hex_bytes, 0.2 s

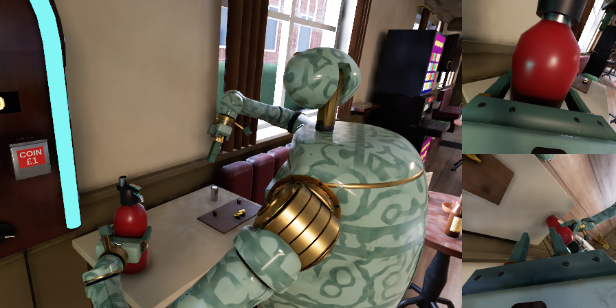R -47 352 979, -30 89 -34, 20 -29 -94, 40. L -266 524 783, 2 0 100, 100 0 -2, 93. Base. Camera 647, 2 32 95, 100 -6 0

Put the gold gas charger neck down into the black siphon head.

A176A78A076171162BA1E8008008008008008003F8800800800
